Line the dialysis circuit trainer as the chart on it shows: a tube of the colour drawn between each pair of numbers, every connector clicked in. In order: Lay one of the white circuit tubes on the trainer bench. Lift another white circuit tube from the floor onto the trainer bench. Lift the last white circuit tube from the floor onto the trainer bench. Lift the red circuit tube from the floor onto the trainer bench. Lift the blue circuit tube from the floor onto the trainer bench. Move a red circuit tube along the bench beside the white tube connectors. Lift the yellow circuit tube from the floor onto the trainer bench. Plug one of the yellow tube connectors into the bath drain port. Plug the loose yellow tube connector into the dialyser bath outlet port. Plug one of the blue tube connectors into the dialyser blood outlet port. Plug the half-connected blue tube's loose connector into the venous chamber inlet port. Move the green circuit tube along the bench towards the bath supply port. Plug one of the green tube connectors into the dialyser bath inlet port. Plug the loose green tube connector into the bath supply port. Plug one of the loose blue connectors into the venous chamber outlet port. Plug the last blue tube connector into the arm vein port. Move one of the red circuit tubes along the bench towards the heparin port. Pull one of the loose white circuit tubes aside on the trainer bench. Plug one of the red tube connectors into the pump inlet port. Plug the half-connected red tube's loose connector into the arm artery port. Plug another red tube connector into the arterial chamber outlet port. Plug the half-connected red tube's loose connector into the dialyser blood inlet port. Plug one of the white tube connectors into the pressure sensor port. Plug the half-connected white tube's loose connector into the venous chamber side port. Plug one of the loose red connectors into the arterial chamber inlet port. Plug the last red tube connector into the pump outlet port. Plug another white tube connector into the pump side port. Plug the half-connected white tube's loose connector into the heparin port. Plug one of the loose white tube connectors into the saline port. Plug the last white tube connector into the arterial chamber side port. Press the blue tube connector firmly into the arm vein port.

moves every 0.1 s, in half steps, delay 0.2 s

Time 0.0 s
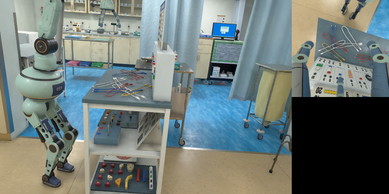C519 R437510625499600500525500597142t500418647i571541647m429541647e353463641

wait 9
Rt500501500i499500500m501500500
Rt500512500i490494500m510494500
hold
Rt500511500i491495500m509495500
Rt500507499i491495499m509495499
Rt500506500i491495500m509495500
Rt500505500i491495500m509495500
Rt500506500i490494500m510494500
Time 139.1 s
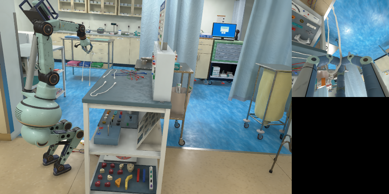C519 R371576770521586546482458589000t500491632i506505633m496504632e315525667

R536388484511502481500
R544390480512506479500
R549398476511508478500
R555400471509510477500
R560408464507514476500
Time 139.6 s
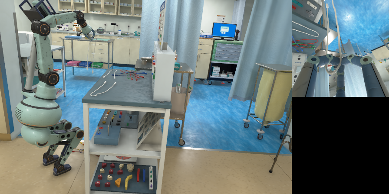C519 R383542765538575555475451584000t500491632i506505633m496504633e310525666

R565416458506518475500
R571422448501522474500
R576432441499524474500
R580444436496526475500
R580454429495526477500
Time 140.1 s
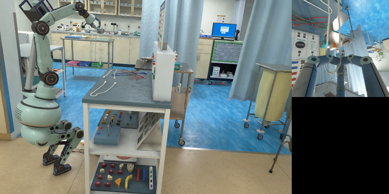C519 R400521755559563550478453585000t500491632i506505633m496504633e307525672

R579464424491528479500
R576474417489530480500
R574482413490530483500
R572488406489530485500
R569494402486530488500
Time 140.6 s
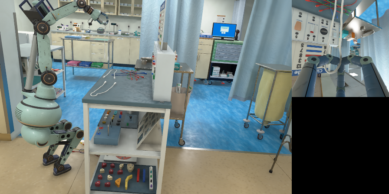C519 R424509732581552527493463593000t500491632i506505633m496504633e307525684

R565500399485530490500
R557506398486528492500
R553508398487528494500
R546510400488526496500
R539512403490524497500
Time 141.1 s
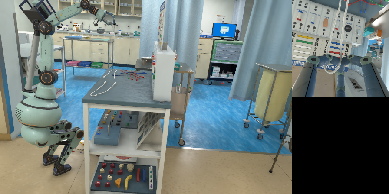C519 R440508704589546500514474596000t500491632i506505633m496504633e312526692

R532514410490522497500
R529514415491520499500
R525516420492518501500
R523516423492516501500
R518514430494514501500
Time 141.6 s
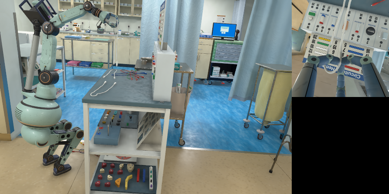C519 R449511680587544480531482593000t500491632i506505633m496504632e319527694

R514512436494514501500
R511510439494514501500
R509508445494512501500
R508508451496510502500
R506508457497508500500
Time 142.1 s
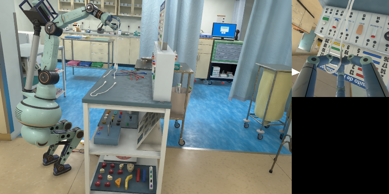C519 R453514662584544467542487590000t500491632i506505633m496504632e324527694

R503506465497508500500
R504506471
R503506475499504502500
R502504480499504502500
hold
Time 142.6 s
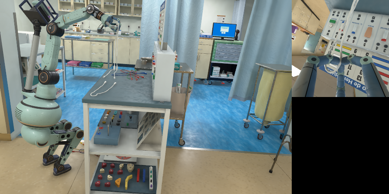C519 R454516653581544462547489588000t500491632i506505633m496504632e327527693

hold
hold
hold
hold
hold
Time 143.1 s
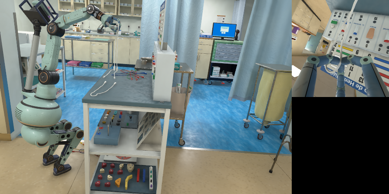C519 R454516651581544461548490587000t500491632i506505633m496504632e328527693

hold
hold
hold
hold
hold
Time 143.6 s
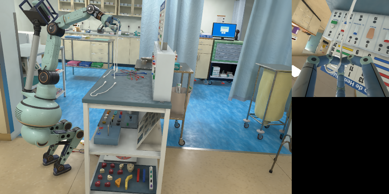C519 R454516651581544461548490587000t500491632i506505633m496504632e328527693

hold
hold
hold
hold
hold
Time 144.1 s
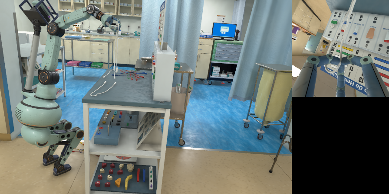C519 R454516651581544461548490587000t500491632i506505633m496504632e328527693

hold
hold
hold
hold
R499506502
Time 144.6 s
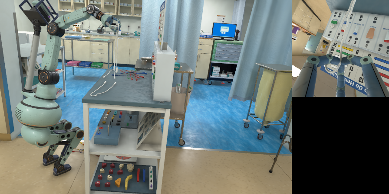C519 R454516651581544461548490587000t500491632i506505633m496504632e328527693

R498510506499498502500
R497514510499496502500
R498520513498496503500
R498526516497494505500
R497530518498492506500
